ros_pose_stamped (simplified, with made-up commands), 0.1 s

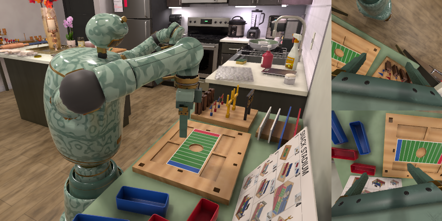R 489 -259 243, 0 0 -100, 0 100 0, 110. L 390 249 252, 0 0 -100, 0 100 0, 110. Base. Camera 533 -877 566, -15 90 -41, 99 17 0
right_pose: {position: {x: 0.4885, y: -0.2592, z: 0.2427}, orientation: {x: 0.000, y: -1.000, z: 0.000, w: 0.001}}
right_gripper: {position: 0.1100}
left_pose: {position: {x: 0.3905, y: 0.2486, z: 0.2516}, orientation: {x: 0.001, y: -1.000, z: 0.000, w: 0.000}}
left_gripper: {position: 0.1100}
base: {forward: 0.0000, left: 0.0000, turn_left: 0.000}

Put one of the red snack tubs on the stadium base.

right_pose: {position: {x: 0.4888, y: -0.2593, z: 0.2426}, orientation: {x: 0.000, y: -1.000, z: 0.000, w: 0.000}}
left_pose: {position: {x: 0.3908, y: 0.2486, z: 0.2522}, orientation: {x: 0.001, y: -1.000, z: 0.000, w: 0.000}}
base: {forward: 0.0074, left: 0.0398, turn_left: -0.032}
